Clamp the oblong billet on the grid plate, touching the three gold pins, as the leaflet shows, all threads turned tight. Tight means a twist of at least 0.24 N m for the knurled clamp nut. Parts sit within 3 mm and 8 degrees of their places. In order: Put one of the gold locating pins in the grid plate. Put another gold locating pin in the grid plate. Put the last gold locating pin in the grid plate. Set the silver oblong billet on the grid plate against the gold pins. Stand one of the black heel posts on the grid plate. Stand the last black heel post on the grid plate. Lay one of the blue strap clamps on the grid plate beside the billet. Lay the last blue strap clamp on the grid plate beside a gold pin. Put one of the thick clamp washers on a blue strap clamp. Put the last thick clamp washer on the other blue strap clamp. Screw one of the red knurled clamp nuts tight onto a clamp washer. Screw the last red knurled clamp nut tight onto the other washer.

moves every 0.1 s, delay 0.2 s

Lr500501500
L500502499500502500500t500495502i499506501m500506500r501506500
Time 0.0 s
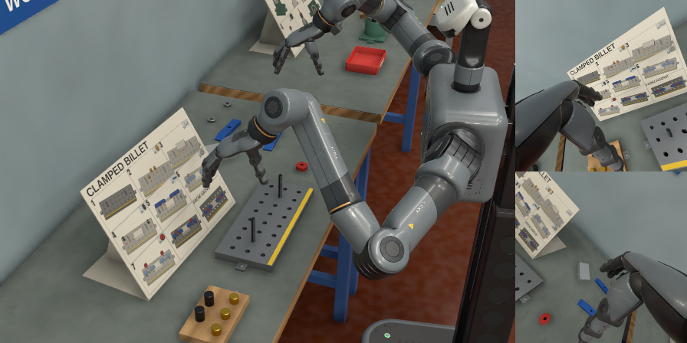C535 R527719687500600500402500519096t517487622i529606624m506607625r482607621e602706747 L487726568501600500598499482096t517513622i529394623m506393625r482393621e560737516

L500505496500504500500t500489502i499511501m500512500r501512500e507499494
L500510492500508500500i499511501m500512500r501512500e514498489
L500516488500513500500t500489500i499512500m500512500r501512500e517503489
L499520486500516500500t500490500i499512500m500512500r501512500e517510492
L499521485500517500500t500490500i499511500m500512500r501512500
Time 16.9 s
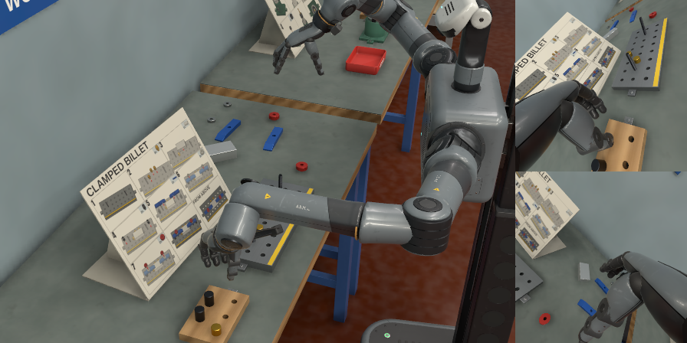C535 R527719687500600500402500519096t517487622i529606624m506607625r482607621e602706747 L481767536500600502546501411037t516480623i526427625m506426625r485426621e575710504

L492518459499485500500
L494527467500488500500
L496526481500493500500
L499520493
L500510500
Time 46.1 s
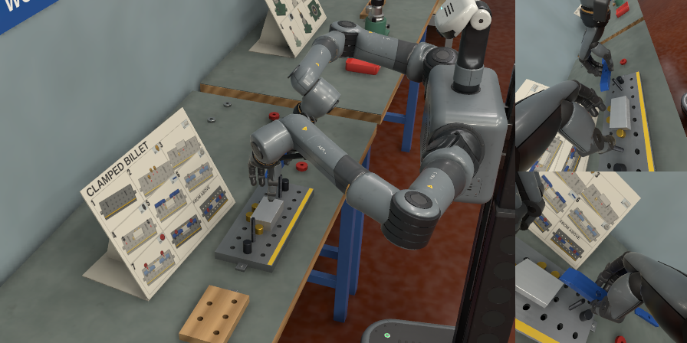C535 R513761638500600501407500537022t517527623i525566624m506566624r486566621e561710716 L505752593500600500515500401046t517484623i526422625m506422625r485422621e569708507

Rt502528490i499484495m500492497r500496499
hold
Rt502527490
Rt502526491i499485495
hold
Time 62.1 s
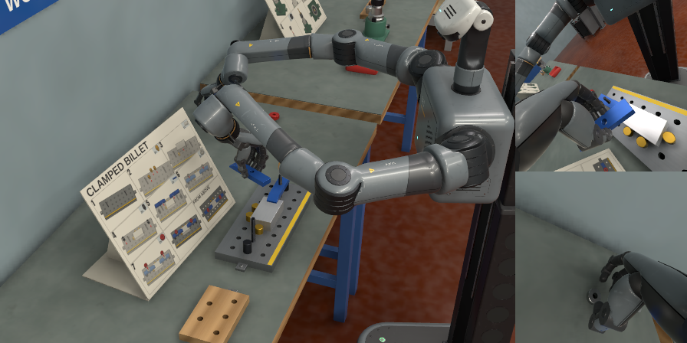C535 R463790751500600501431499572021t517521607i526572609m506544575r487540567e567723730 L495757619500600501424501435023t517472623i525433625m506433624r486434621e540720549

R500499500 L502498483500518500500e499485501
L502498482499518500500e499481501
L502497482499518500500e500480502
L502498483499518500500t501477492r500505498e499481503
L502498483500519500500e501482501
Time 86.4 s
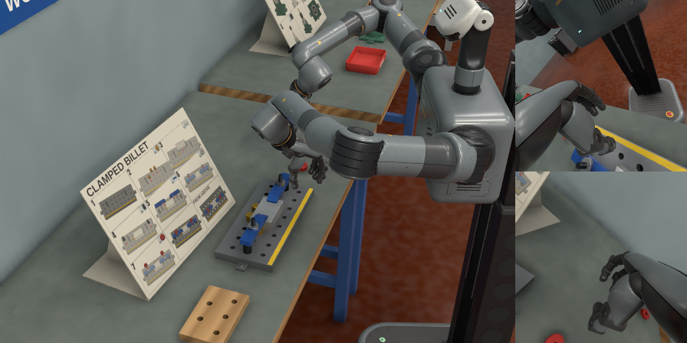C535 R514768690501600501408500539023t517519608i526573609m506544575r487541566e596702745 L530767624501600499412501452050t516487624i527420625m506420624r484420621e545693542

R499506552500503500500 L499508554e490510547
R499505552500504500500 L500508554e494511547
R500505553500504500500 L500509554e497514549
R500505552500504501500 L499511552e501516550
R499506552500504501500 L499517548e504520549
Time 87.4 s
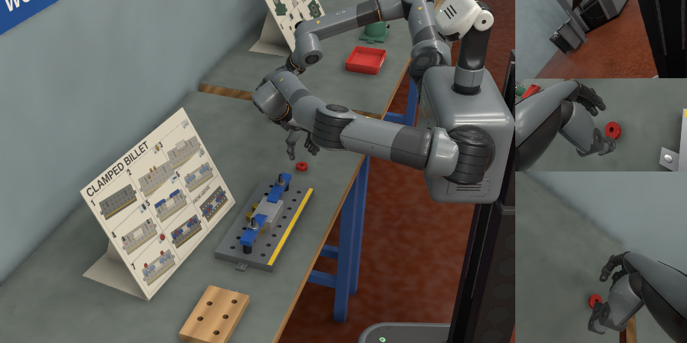C535 R514776747501600501414500551023t517519608i526573609m506544575r487541566e617695745 L531782677501600499412500452050t516487624i527420625m506420624r484420621e542709591

R500510500 L500500499
hold
hold
L500500500
R501499500
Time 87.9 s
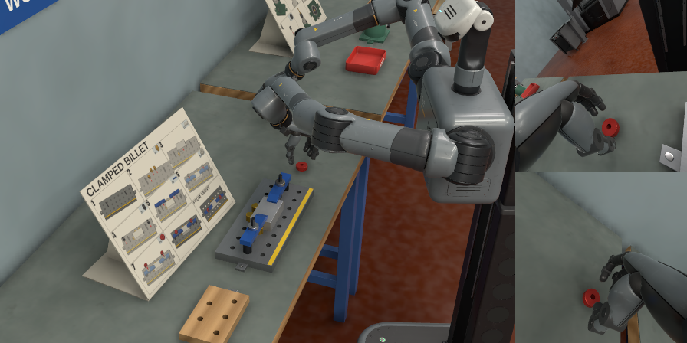C535 R514784753501600501415500552023t517519608i526573609m506544575r487541566e614697746 L531785677501600500412501452050t516487624i527420625m506420624r484420621e542710592

hold
L500504500t500493500i499506500m500505500r500505500
L499511500t500488500i499511500m500511500r501511500
L498516500t500487500i499512500m500512500r501512500
L499515500t501497500i500502500m500501500r501506500
L499510499t501486497i499508498m500503499r500504500
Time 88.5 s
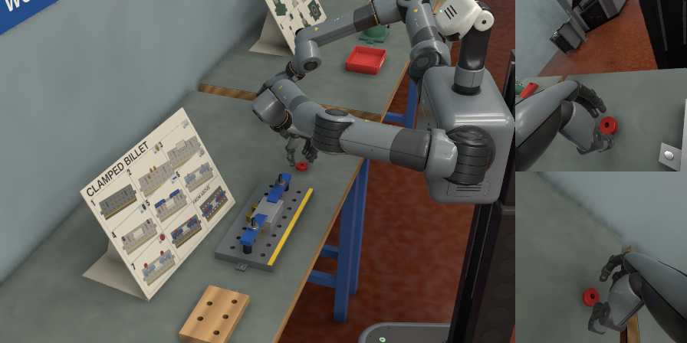C535 R514783753501600501415500552023t517519608i526573609m506544575r487541566e615697746 L531788677501600500412501452036t516479624i526428625m506427625r485427621e542712592

R500500500 Lt501489497i500506498r500503500
L500501500t501487497i499508498m500505499r500504500
Lt502488497i499508498
L500496500t502487497i499509498m500505499r500502500
L500488500t502486497i499510498
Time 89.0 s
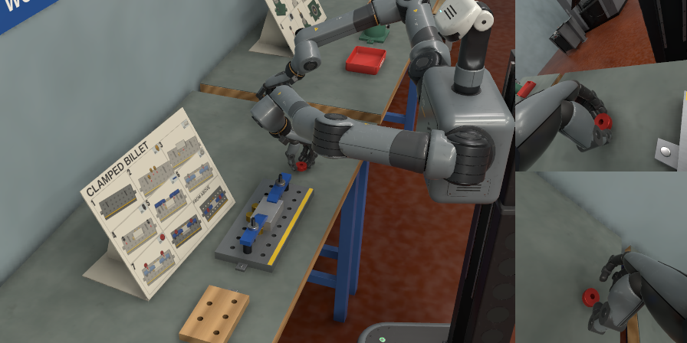C535 R514784753501600501415500552023t517519608i526573609m506544575r487541566e615697746 L530791677501600500412501452026t516473623i526431624m506430624r486434621e542715593

R500500499 L498476494500498500500t502485496i499511498m500506499e497483489
L495465483500495500500t502483495i499512497r500501500e494473476
L490461471501493500500t502482495i499513497m500507498e493470463
R500499499 L486466461500491500500t502481495r500502500e495475454
L484473455500489500500t503480494i499514496m500508497r500501500e496486448
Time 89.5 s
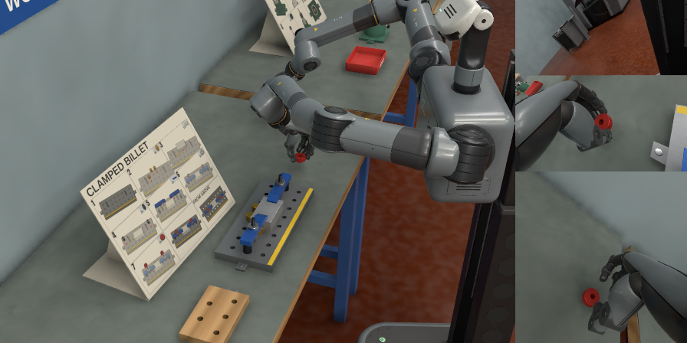C535 R514784753501600501415500552023t517519608i526573609m506544575r487541566e614697746 L529780672500600500415501447025t516473623i525432625m506430625r486436621e541708588

L482478453500488499500t503479493i499514496
L481482451500488499500t504478493i499515496
L482485451499488499500t504477493m500508498
L482485450499487500500t504476492i499516495m500509497e512487456
L482485450500487500500t503477493i499515496e515487458
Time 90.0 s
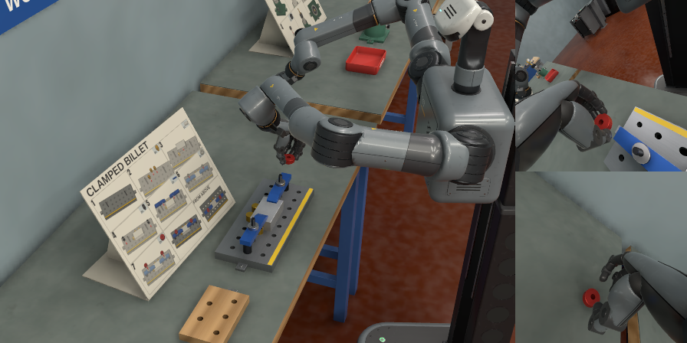C535 R514784753501600501415500552023t517519608i526573609m506544575r487541566e614697746 L519767647500600501428501430025t516473623i525432625m506431624r486437621e539699560

L482486450500488500500t503479493i499514496m500508497e516489463
R501500500 L481486451499488499500t503480494
R500500500 L481486451499488499500t503481495i499513497m500507498
L482487450499487500500t503482495e519495470
L481489449500487500500i499512497e519495473
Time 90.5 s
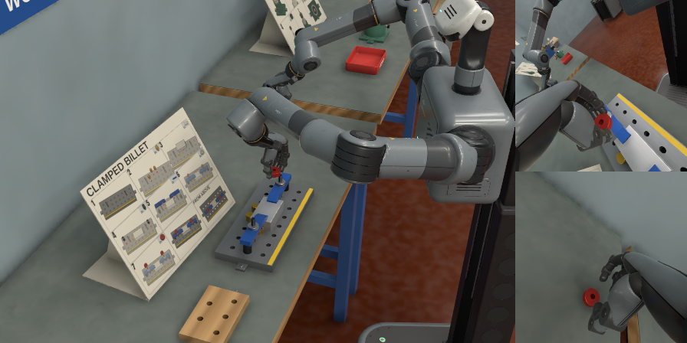C535 R514784753501600501415500552023t517519608i526573609m506544575r487541566e615697746 L508759620500600501447501415025t516473623i525432625m506431624r486437621e547693537

L481493450500488500500t503483495e518497477
L482504453499488500500t503484496i499511497m500506498
L484518460499490499500t503485496i499510497
L490525473500493499500
L495524487t502485496
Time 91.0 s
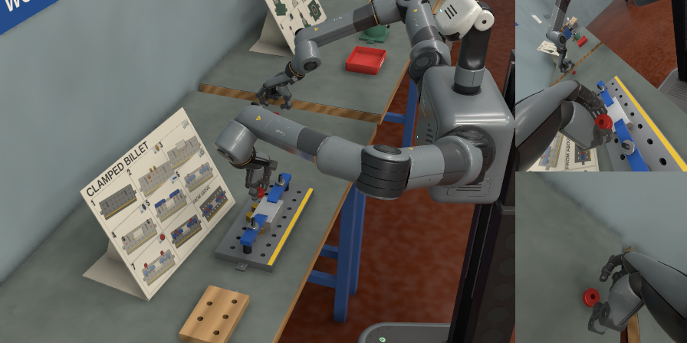C535 R514784753501600501415500552023t517519608i526573609m506544575r487541566e614697746 L498757593500600500468500405025t517473623i525432625m506431625r486437621e557692523

L499516497
R501500501 L500507501t502482495i499512497
Lm500506498
hold
hold
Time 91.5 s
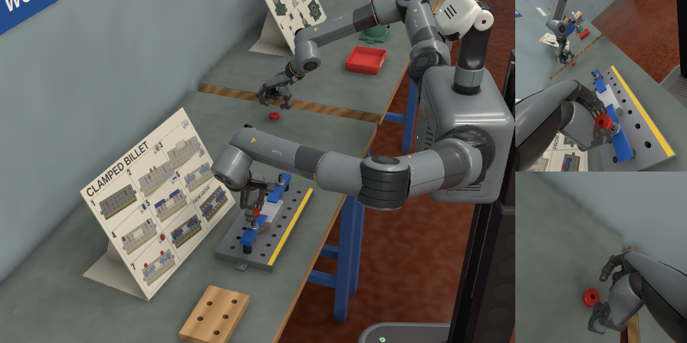C535 R514784753501600501415500552023t517519608i526573609m506544575r487541566e614697746 L496766588501600500472501404025t517473623i525432625m506431624r486437621e558697520

L501503500
L501506501
L501508501e498500502
L501509500e499500501
L500509500e499501501
L500510500500503501500
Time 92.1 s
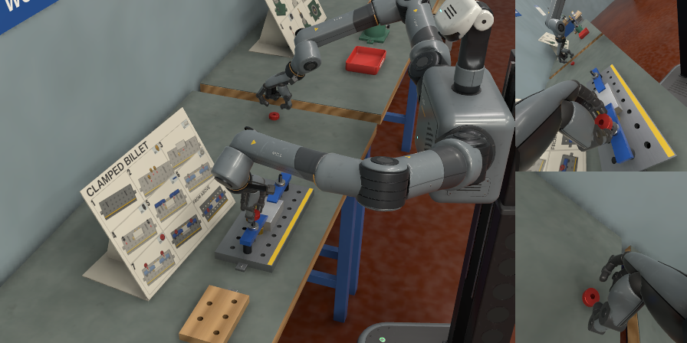C535 R514784753501600501415500552023t517519608i526573609m506544575r487541566e615697746 L496768588501600500472501404025t517473623i525432625m506431624r486437621e557697521

L500506500500522501500
L500502500499542500500
R499500500 L499502500499551500500e471513537
L499502500499550500500
L500502500499531499500
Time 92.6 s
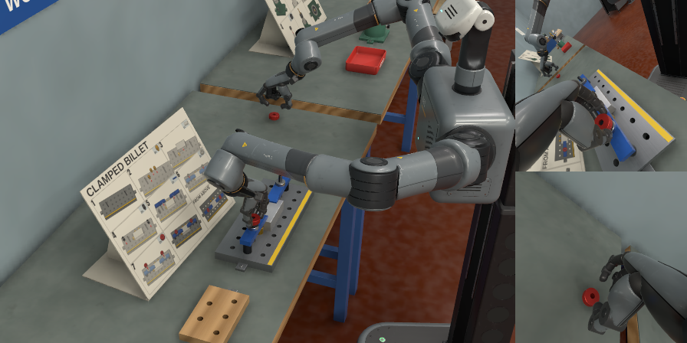C535 R514784753501600501415500552023t517519608i526573609m506544575r487541566e615697746 L496771588500600500444500417025t517473623i525432625m506431624r486437621e551701526

L501502500499511499500
hold
hold
L501501500t501486497i499509498m500505499
L501500500t501495499i500503499m500502499
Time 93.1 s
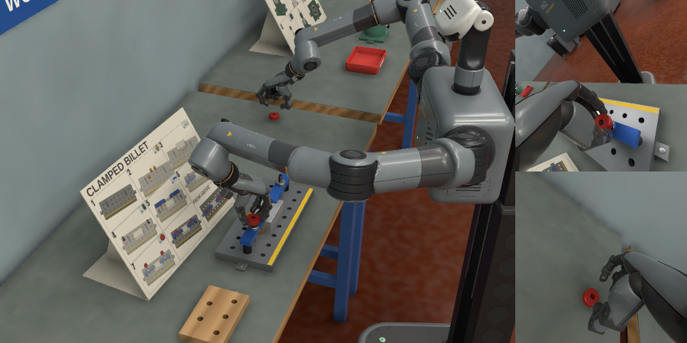C535 R514784753501600501415500552023t517519608i526573609m506544575r487541566e615697746 L496771589500600500412500453025t517473623i525432625m506431624r486437621e545704537

L501500500500500501500t500501500i500499500m500499500
L502499501500499502500t500501500i500498500m500498500r500498500
L504500502499499503500t500501500i500498500m500498500r500497500
L506502504498500503500t500501500i500497500m500497500r500496500
L507502506498500503500t500504499i501494500m500494500r499493500
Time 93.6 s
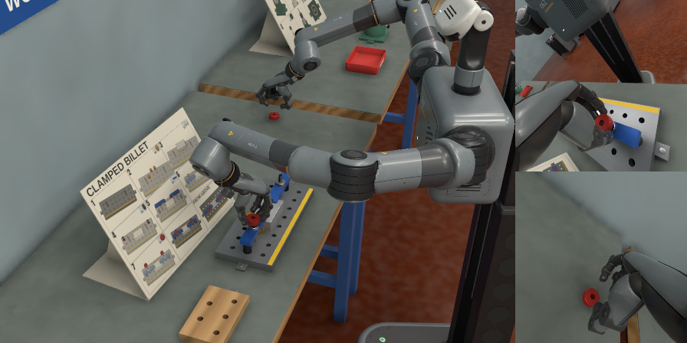C535 R514784753501600501415500552023t517519608i526573609m506544575r487541566e615697746 L496771589499600500412499452029t517476624i526431625m506430624r486437621e545704536

R501500501 L508502510499499502500t500509499i501490500m500489500r499485500e501495499
L510502522499493501500t500513499i501486500m500485500r499486501e500494502
L513501533500486500500t499515499i501485500m500485500r498482500e500495502
L519500530500483500500t499509499m500491500r499487500e505493494
L525500518500482499500e510493485
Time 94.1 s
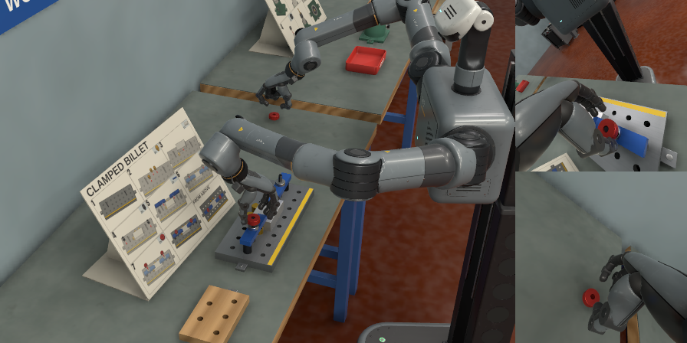C535 R514783753501600501415500552023t517519608i526573609m506544575r487541566e615697746 L499772593494600496415493448058t518494623i527421625m506419624r485423621e546701535

L522499498501482499500t503499500e516492477
R501498497 L513500482501481500500t506497501
R500498497 L496501474500480500500t511499501
R499499496 L479502476500480500500t509505501
R497500498 L466502491501480500500t504510500
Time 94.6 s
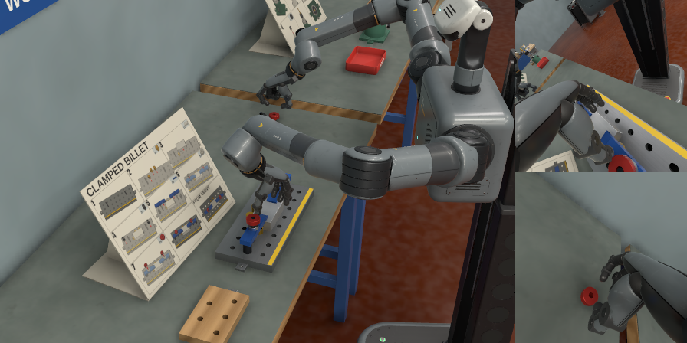C535 R515784754501600501415500552023t517519608i526573609m506544575r487541566e615697746 L508772600496600494435493425067t512494623i527410625m506410624r484410621e552698528

R498502501 L465501510501481500500t499509500e490500513
L477500525500482500500t497504499
R502501503 L492499532499483500500
R503499502 L509499526500483500500t496494500
R503499502 L521498514500482500500t501491501
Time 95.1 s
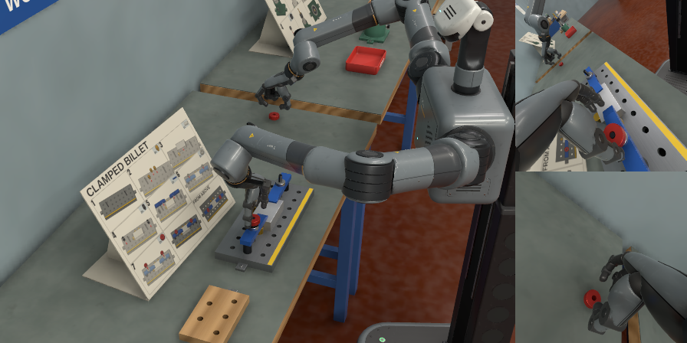C535 R513784752501600501414500552023t517519608i526573609m506544575r487541566e614697746 L495773598499600493466493406079t522506623i527410625m506410624r484410621e551698528

L521499494500481500500t506493501
R502498498 L514500478500480500500t510497501e522486479
R500498496 L495500471501480500500t507502501e517491484
L477501474501481500500t503507500e508496493
L467502489500482500500t498508500
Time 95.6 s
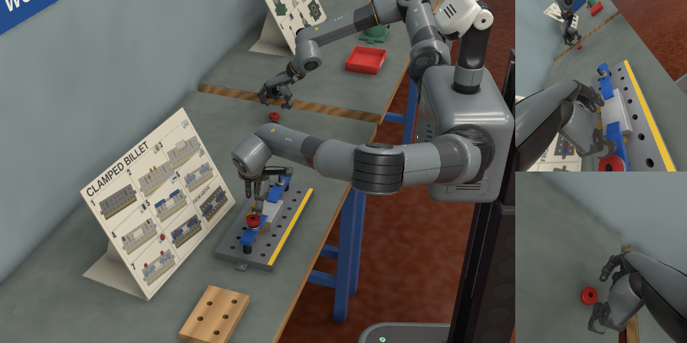C535 R515784754501600501415500552023t517519608i526573609m506544575r487541566e615697746 L501772603501600492497492400063t517489623i527410625m506410624r484410621e556692524

L464501505499482501500t496507500
R498501501 L475500520500482501500t494499500
R500501502 L490499529500482501500t494492501
R502501503 L509499524500483500500t498488501e501475515
R504500504 L522499511500482500500t504489501
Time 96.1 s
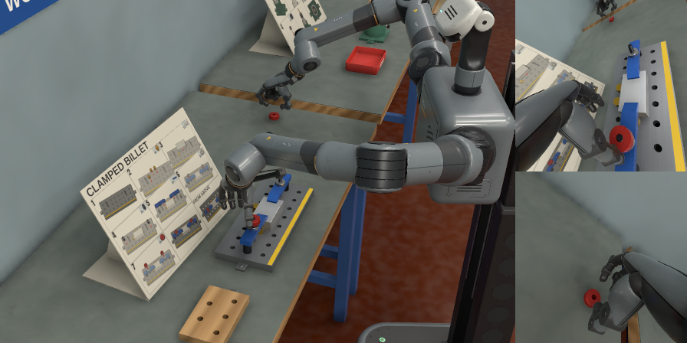C535 R514783752501600501414500552023t517519608i526573609m506544575r487541566e614697746 L488773598503600493532492406081t517507623i527410625m506410624r484410621e556690526

L523500491500481500500t509494501
R501498498 L512499472500481501500t506499500e520481490
R497499495 L494501466500481500500t503504500e514497485
L477502470500481500500t499508500e505510486
R497500498 L468502482500481500500t494509500e495515494
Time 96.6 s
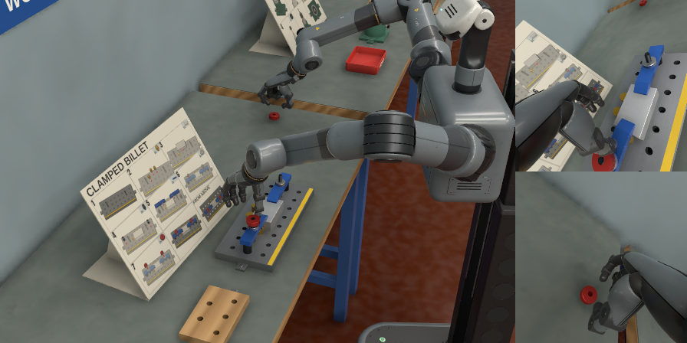C535 R515784754500600501415500552023t517519608i526573609m506544575r487541566e615697746 L494773600505600494561492421061t520487624i527410625m506410624r484410621e560678529

L465501496500482501500t486501500e488511506
R498501500 L474499513500483501500t486490501e486504515
L488500525500483501500t493485501e488499516
R501503506 L509500522499483501500t502487501
R504501505 L524499509500482501500t507491501
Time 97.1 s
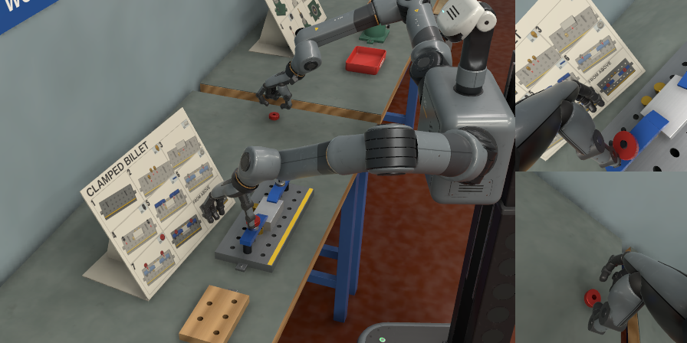C535 R514783751500600501414500552023t517519608i526573609m506544575r487541566e614697746 L483773592508600496584492447078t512505622i527410625m506410624r484410621e559682528

L525500487500481501500
R502497497 L519500470501482501500t507507500
R498498495 L521499469501488504500t502512500e523510469
R496499495 L525497476500495506500t496515500e526513467
L517496487501499505500t494510500e519508479
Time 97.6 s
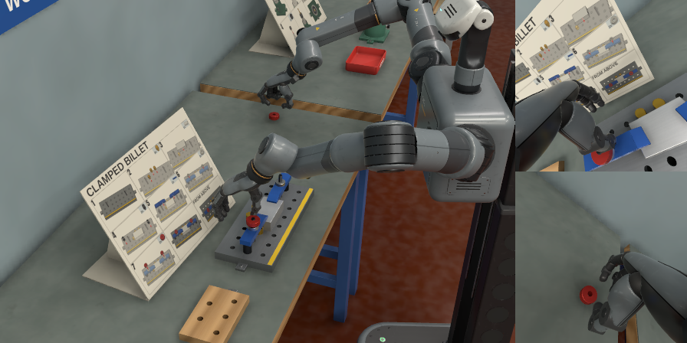C535 R515784754501600501415500552023t517519608i526573609m506544575r487541566e615697746 L490773595507600499597493475056t522483623i527410625m506410624r484410621e561682525

Lt497504500
R501501503 L500500504t498500500
R501501503
R502500501
L500500499500501500500t500499500
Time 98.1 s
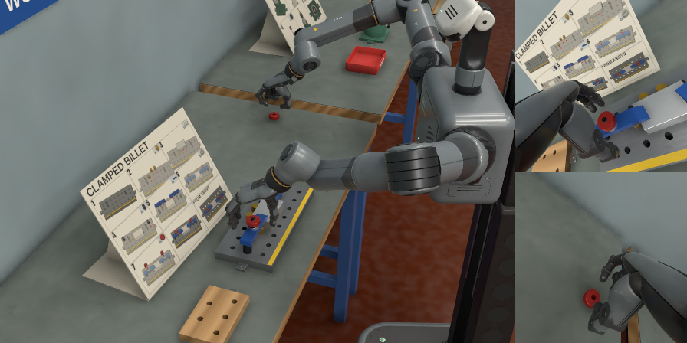C535 R514783752501600501415500552023t517519608i526573609m506544575r487541566e614697746 L497772588501600500598499480072t517498623i527410625m506410624r484410621e569685515

hold
L500500500500500500500
R499501501 L499501501
L491503501499500496500
L482506499499499493500
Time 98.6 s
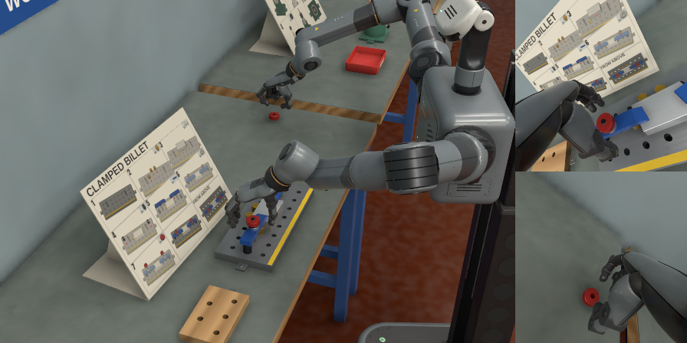C535 R514783753501600501415500552023t517519608i526573609m506544575r487541566e615697746 L496772588501600500598499480070t517497623i527410625m506410624r484410621e568685516

L474504492499492495500
R499500499 L471502485500485498500
L472499491500482500500
L473498500500483501500t502494501e483499519
R500501501 L479499499500490502500t504493501
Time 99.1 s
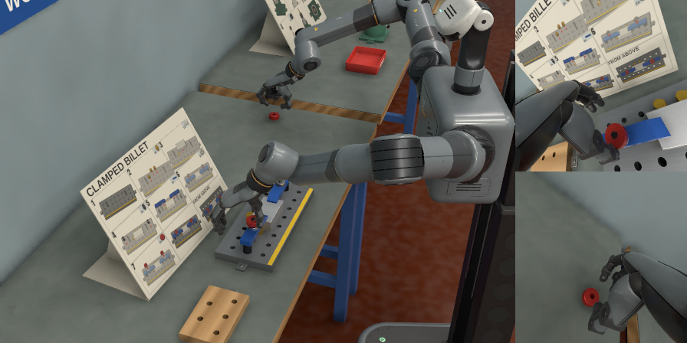C535 R514784753501600501415500552023t517519608i526573609m506544575r487541566e615697746 L487774585509600499599491491075t515502623i527410625m506410624r484410621e562685521

R500502503 L489499492t505495501
L508499485500499502500t502499500
L525499484500499502500t500501500
R501498497 L533499493500499502500
L533499508500500502500e512497491
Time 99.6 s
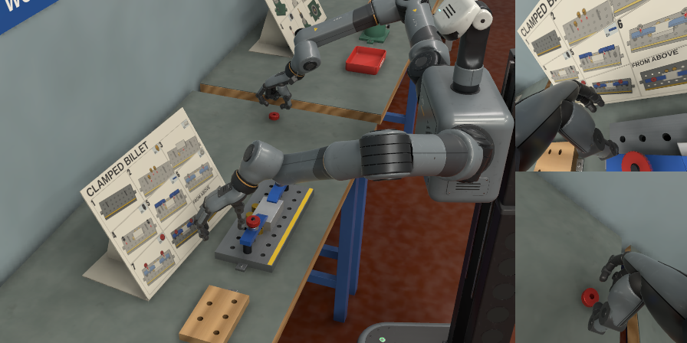C535 R514784754501600501415500552023t517519608i526573609m506544575r487541566e615697746 L479774582507600500600493507068t517495624i527410625m506410624r484410621e560685524

R499501501 L529498523499500503500
L524497529499500503500
L515497519
hold
L500500499500500500500
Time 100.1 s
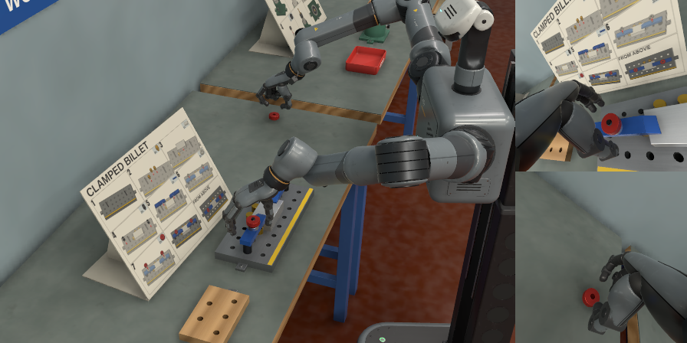C535 R514784753501600501415500552023t517519608i526573609m506544575r487541566e615697746 L496772587501600500600499508069t517496624i527410625m506410624r484410621e565684519

hold
hold
hold
hold
L500501500t500495500i499505500m500506500r500505500
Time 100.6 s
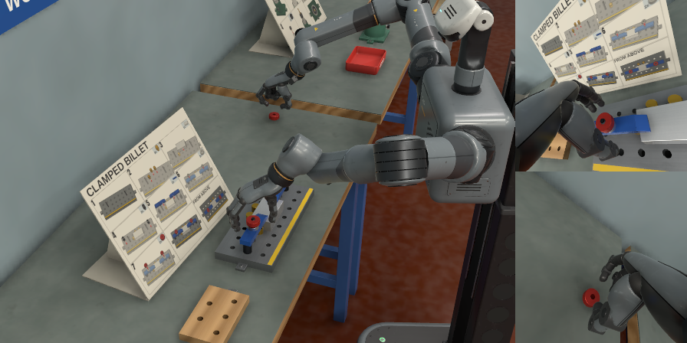C535 R514784753501600501415500552023t517519608i526573609m506544575r487541566e615697746 L497772589501600500600499507069t517496624i527410625m506410624r484410621e564684520

Lt500489500i499511500m500511500r501511500
L500501500t500489500i499512500m500512500r501511500
Lt500489500i499512500m500512500r501512500
Lt500490500i499512500m500512500r501512500
L500501500t500491500i499512500m500512500r501512500
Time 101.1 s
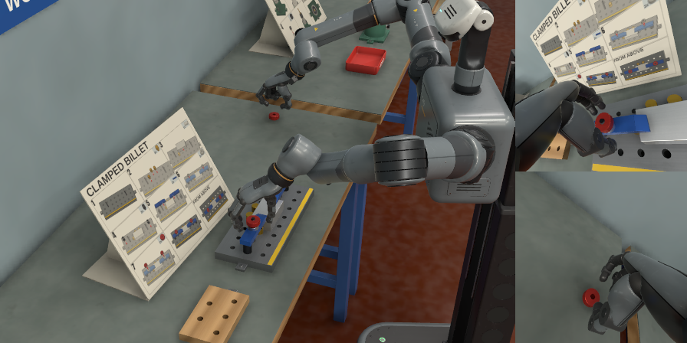C535 R514784753501600501415500552023t517519608i526573609m506544575r487541566e615697746 L497773589501600500600499507052t517488624i527419625m506420624r484419621e564684520

Lt500491500i499513500m500512500r501513500
Lt500490500i500500499m500505500r501508500
L502501500t500489499i500498499m500498499r501506500
L503502500500503500500t500494498i499508498m500503498r500504500
L501502500500518500500t502484495i499518496m500509497
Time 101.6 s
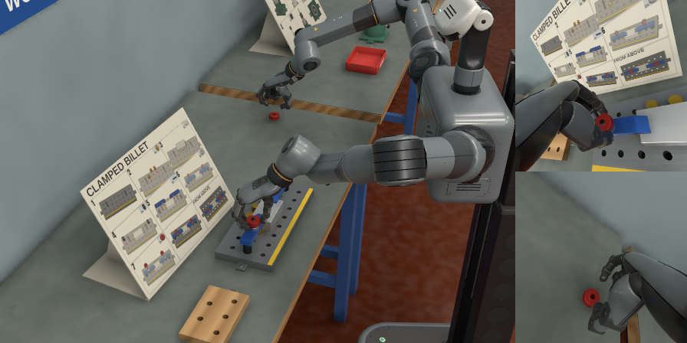C535 R514784753501600501415500552023t517519608i526573609m506544575r487541566e615697746 L496773589501600500600499507027t517476624i525432626m506433625r486436621e564684520

L499502499499535499500t503475490i498525493m500514496
L501502499499543499500t504470488i498524492m500513495
L502502498500543499500t504469488m500512496r500501500
L501502498500537499500
R500500500 L501502499500529500500
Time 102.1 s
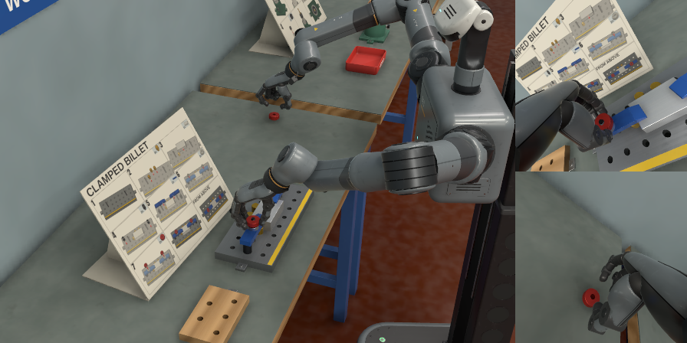C535 R514784753501600501415500552023t517519608i526573609m506544575r487541566e615697746 L496773589501600498594499465024t517474623i525433625m506433624r486440621e569685515

L500502498500526500500e497496505
L500502498499526499500e495511498
L500502499499527499500e494523492
L500502499500529499500e492528492
L500502498499532499500
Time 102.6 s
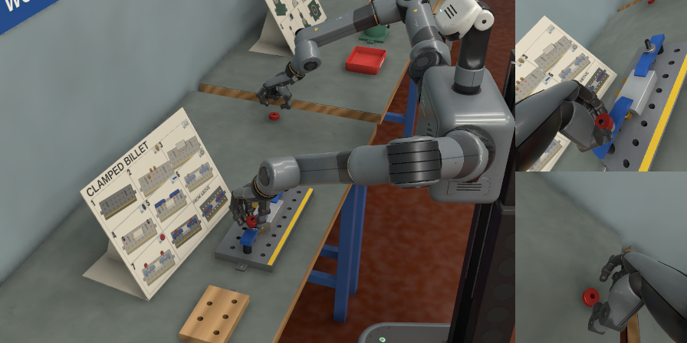C535 R514784753501600501415500552023t517519608i526573609m506544575r487541566e615697746 L496773589500600499559499419024t517473623i525432625m506433625r486441621e569684516

L500502499499538499500
L500501499500535499500
L500501499501519499500
hold
hold
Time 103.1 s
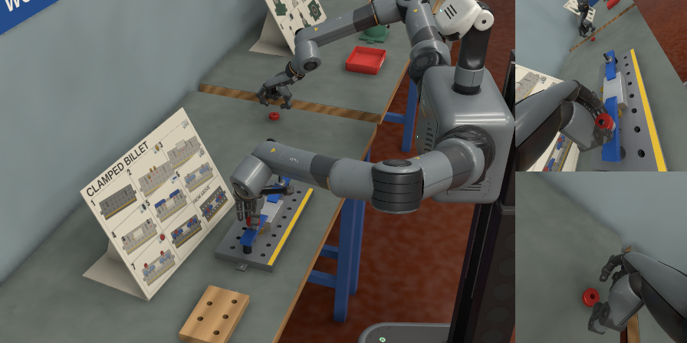C535 R514784753501600501415500552023t517519608i526573609m506544575r487541566e615697746 L496773589499600499503499400024t518474623i525432625m506434625r486441621e562697516

hold
L501501500499506500500
L500500500499514500500
R501500500 L500500501499526500500e483507515
L500500501499538500500t501469488
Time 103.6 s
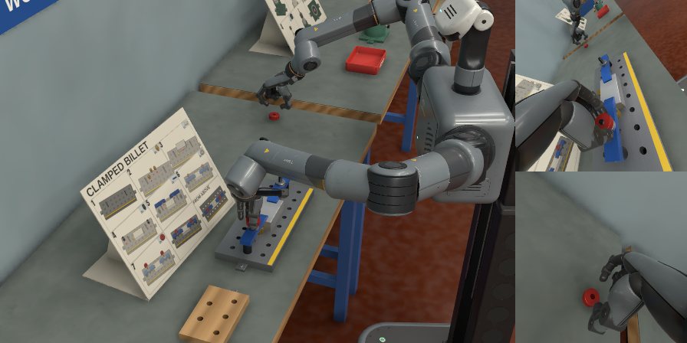C535 R514784753501600501415500552023t517519608i526573609m506544575r487541566e614697746 L496773589499600499495499400024t518474623i525432625m506434625r486441621e561698517

L500500501499543500500
L500500501499543499500e475512531
L500500501499544500500
L500500501499541500500t497469488e481506532
L500500500499526500500
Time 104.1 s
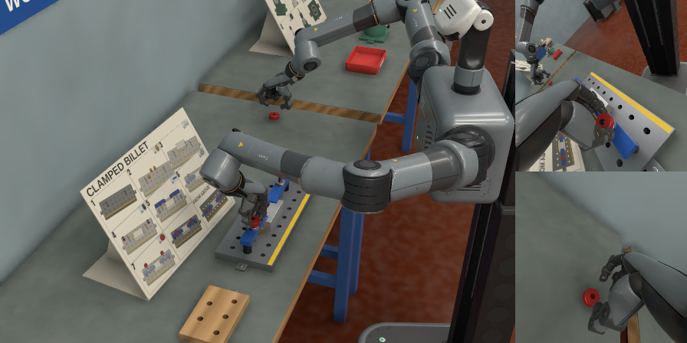C535 R514784753501600501415500552023t517519608i526573609m506544575r487541566e615697746 L496773589499600500435499424024t521474623i525432625m506435624r486441621e550704528

Lt494468488i498524492m500507497
R500498498 L502500496
hold
L501500497500502500500
L501500498500507500500
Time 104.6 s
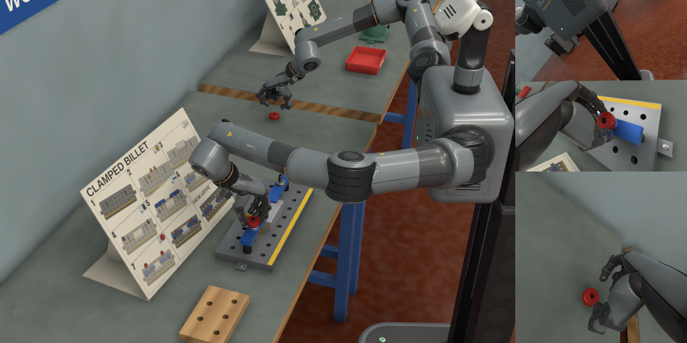C535 R514784753501600501415500552023t517519608i526573609m506544575r487541566e615697746 L495773590499600500411499454023t518474623i525431625m506438624r486441621e544706537

L501500498500512500500
L501500497499514500500t501468488i498528491m500507498r500501500
L501500496499515501500t507470489r500503500
L501501496499515501500i498529490
L500501494499513501500t511476490i498528489m500501500
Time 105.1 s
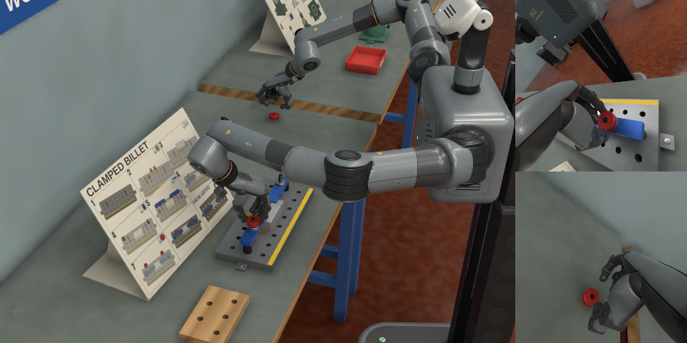C535 R514784753501600501415500552023t517519608i526573609m506544575r487541566e615697746 L495773591500600501406500467018t511470622i525431625m506440623r486441621e543707540

L499501493499508500500t511477491i498527490m500503499
Li498525491m500502499
hold
Lt509478492i498524492
Lt509480493m500499501
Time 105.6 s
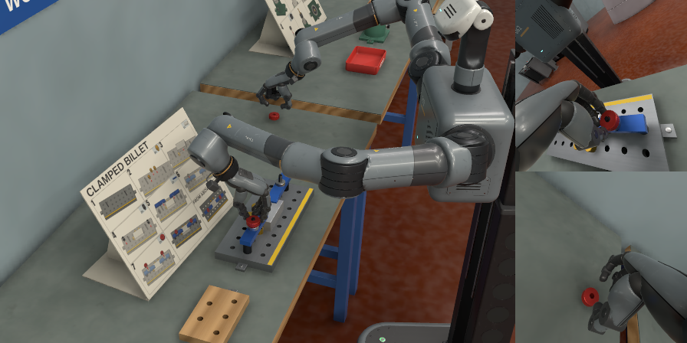C535 R514784753501600501415500552023t517519608i526573609m506544575r487541566e615697746 L496773592500600501401500485012t512467622i525432626m506446621r487444621e541708544

Rt500498503i500503505m500500504r500499501
Rt499490511i501513513m500505522r500498514
Rt499478515i502525515m500528543r500508537 Lt509479493
Rt500473511i502528509m500552544r497544552
Rt500478504m500553528r495561541
Rt501488499m500533509r496553518 Lt510479492
Rt500495499m500519500r497532501
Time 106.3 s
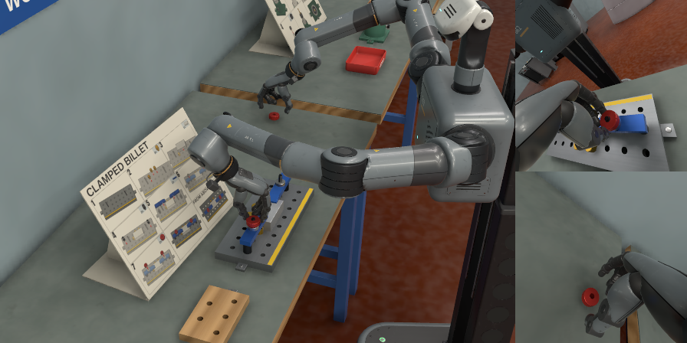C535 R514784753501600501415500552066t516500623i528598625m506567617r487548604e615697746 L496773592500600501401500485012t512468622i525432626m506446622r487444621e542708544

Rr499514498
hold
Ri500498501m500501500r500501499 Lt510481493i498523492
R500500497t500505502i499490501m500493500r501494500 L500501491t505491498i499511497
R499502496t500511502i499485501m500488500r501488500 Lt499500500i500499500
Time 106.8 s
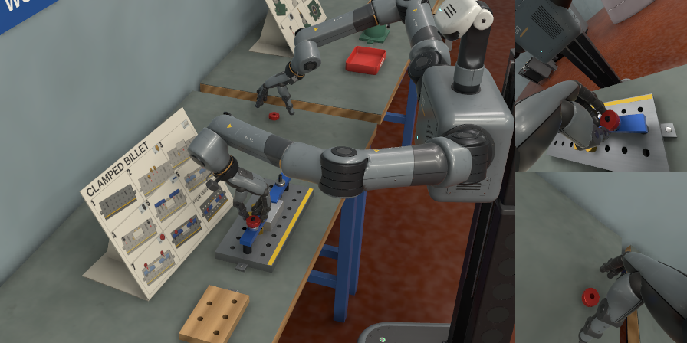C535 R514784753501600501415500552096t517487622i529606624m506606625r482606621e615697746 L496773592500600501401500485012t513468622i525432626m506446622r487444621e542708544

R499504496t500512501i499487500m500489499r501488500 L499500491t500501500m500499500r500499500
R499504497t500511501i499490500m500489500r501489500 Lt501501500i500499500m500498500r500498500
R500505497t500507500i499489500m500488500r501488500 L500499494t502501500i500499500m500497500r500497500
R501505498i499488500m500488500r501488500 L500498494t502502500i500498500m500496500r500496500
R501505498t500503498i499489500m500488500r501488500 L500493494t504509501i501495499m500488501r499488500e501493499
